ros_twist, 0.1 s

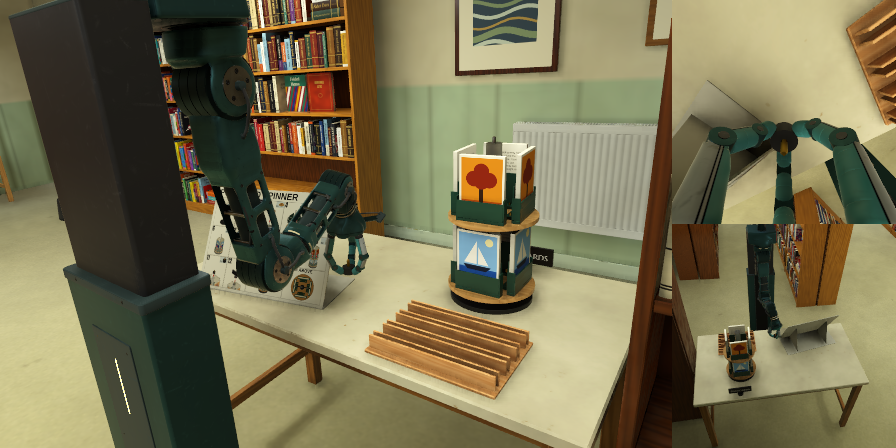R 444 53 825, -1 0 -100, -90 -43 1, 24, tips 0 -19 151, 17 10 151, -19 11 151. Base. Camera -429 -679 1333, 71 62 -32, 64 -77 -8

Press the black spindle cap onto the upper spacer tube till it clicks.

twist: {linear: {x: 0.141, y: -0.067, z: 0.199}, angular: {x: 0.00, y: 0.06, z: -0.17}}
gripper: {position: 0.009}
thumb: {thumb_x: 0.000, thumb_y: 0.000, thumb_z: 0.000}
index: {index_x: 0.000, index_y: 0.000, index_z: 0.000}
middle: {middle_x: 0.000, middle_y: 0.000, middle_z: 0.000}
cmd_vel: {linear: {x: 0.000, y: 0.000}, angular: {z: 0.00}}
